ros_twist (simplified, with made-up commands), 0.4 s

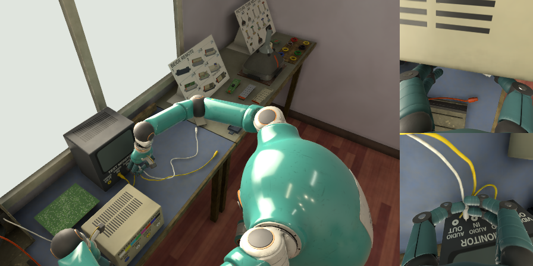R 577 -97 52, 20 2 -98, 53 84 13, 0, tips 0 -11 130, 12 4 129, -12 9 131. L 589 256 57, 4 -25 -97, -93 34 -13, 90, tips 0 54 145, 12 -53 147, -12 -53 147. Base. Camera 194 535 967, 15 -69 -71, -98 -21 0

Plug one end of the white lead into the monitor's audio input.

right_twist: {linear: {x: 0.038, y: 0.019, z: -0.042}, angular: {x: -0.05, y: 0.12, z: 0.15}}
right_gripper: {position: 0.000}
right_thumb: {thumb_x: 0.000, thumb_y: 0.000, thumb_z: 0.000}
right_index: {index_x: 0.000, index_y: 0.000, index_z: 0.000}
right_middle: {middle_x: 0.000, middle_y: 0.000, middle_z: 0.000}
left_twist: {linear: {x: 0.000, y: 0.000, z: 0.000}, angular: {x: 0.00, y: 0.00, z: 0.00}}
left_gripper: {position: 0.090}
left_thumb: {thumb_x: 0.000, thumb_y: 0.000, thumb_z: 0.000}
left_index: {index_x: 0.000, index_y: 0.000, index_z: 0.000}
left_middle: {middle_x: 0.000, middle_y: 0.000, middle_z: 0.000}
cmd_vel: {linear: {x: 0.000, y: 0.000}, angular: {z: 0.000}}
